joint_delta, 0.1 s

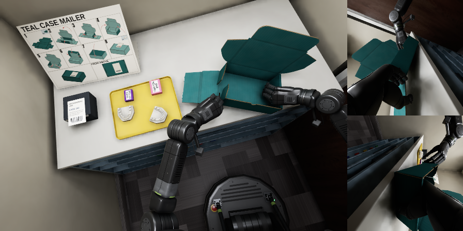R joints 25 18 -25 87 55 -51 -96, 562 -93 886, 75 5 -66, -8 100 -2, 13, tips 20 28 126, 20 53 123, 4 58 124, -12 55 121, -28 62 109. L joints 22 37 -24 99 70 -51 -68, 516 178 931, 55 -10 -83, -19 95 -24, 39, tips 15 -21 124, 21 -76 126, 3 -72 125, -12 -74 122, -27 -76 109. Torso joints 378. Base. Camera 235 284 1704, 33 5 -94, -14 -99 -10

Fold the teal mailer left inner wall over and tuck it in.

R492508499488552518438487t496524493i500501501m500500500r500500500l500500500 L492494492469506516465501t500500500i499498500m503500500r500500500l500500500
